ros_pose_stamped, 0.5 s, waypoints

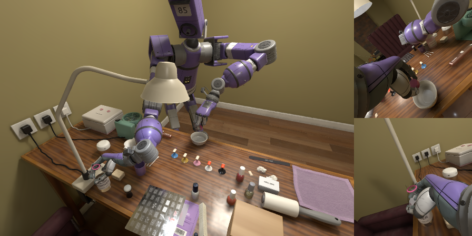R 565 -592 78, 35 -76 -54, -88 -46 8, 19, tips 18 28 122, 24 60 124, 9 64 124, -11 44 55. L 441 -97 105, 9 -14 -99, -54 83 -17, 20, tips 14 -28 124, 24 -63 125, 6 -63 124, -10 -43 56. Camera 1048 -423 590, -80 27 -53, 33 94 -2
right_pose: {position: {x: 0.5648, y: -0.5921, z: 0.0783}, orientation: {x: 0.761, y: -0.438, z: 0.392, w: 0.276}}
right_gripper: {position: 0.0191}
right_thumb: {thumb_x: 0.0176, thumb_y: 0.0281, thumb_z: 0.1223}
right_index: {index_x: 0.0243, index_y: 0.0601, index_z: 0.1236}
right_middle: {middle_x: 0.0091, middle_y: 0.0644, middle_z: 0.1235}
right_ring: {ring_x: -0.0106, ring_y: 0.0435, ring_z: 0.0547}
left_pose: {position: {x: 0.4409, y: -0.0969, z: 0.1049}, orientation: {x: -0.284, y: 0.955, z: -0.081, w: 0.022}}
left_gripper: {position: 0.0196}
left_thumb: {thumb_x: 0.0140, thumb_y: -0.0284, thumb_z: 0.1241}
left_index: {index_x: 0.0238, index_y: -0.0628, index_z: 0.1252}
left_middle: {middle_x: 0.0058, middle_y: -0.0632, middle_z: 0.1239}
left_ring: {ring_x: -0.0098, ring_y: -0.0426, ring_z: 0.0562}

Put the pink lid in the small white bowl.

right_pose: {position: {x: 0.5627, y: -0.5868, z: 0.0819}, orientation: {x: 0.761, y: -0.437, z: 0.392, w: 0.275}}
right_gripper: {position: 0.0272}
right_thumb: {thumb_x: 0.0173, thumb_y: 0.0226, thumb_z: 0.1223}
right_index: {index_x: 0.0243, index_y: 0.0664, index_z: 0.1240}
right_middle: {middle_x: 0.0121, middle_y: 0.0699, middle_z: 0.1235}
right_ring: {ring_x: -0.0102, ring_y: 0.0428, ring_z: 0.0566}
left_pose: {position: {x: 0.4407, y: -0.0974, z: 0.0701}, orientation: {x: -0.285, y: 0.955, z: -0.081, w: 0.022}}
left_gripper: {position: 0.0049}
left_thumb: {thumb_x: 0.0169, thumb_y: -0.0458, thumb_z: 0.1192}
left_index: {index_x: 0.0218, index_y: -0.0518, index_z: 0.1222}
left_middle: {middle_x: 0.0059, middle_y: -0.0557, middle_z: 0.1214}
left_ring: {ring_x: -0.0097, ring_y: -0.0419, ring_z: 0.0567}
